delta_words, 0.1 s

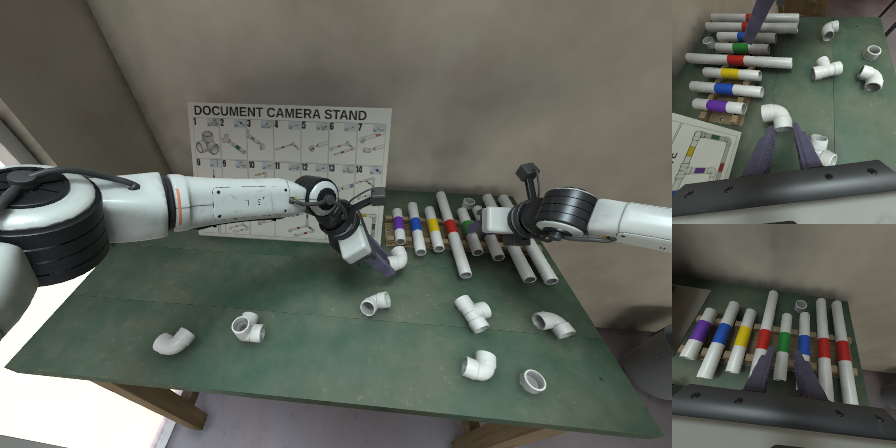R 356 460 460, 6 77 64, 100 0 -9, 36. L 110 477 365, 56 82 10, 18 -1 -98, 32. Base. Head -10 44. Camera 537, 0 69 72, 100 0 0

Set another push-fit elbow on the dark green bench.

R right 0 L right 2 down 10 away 1 tipaway 0 close 32 B500500500
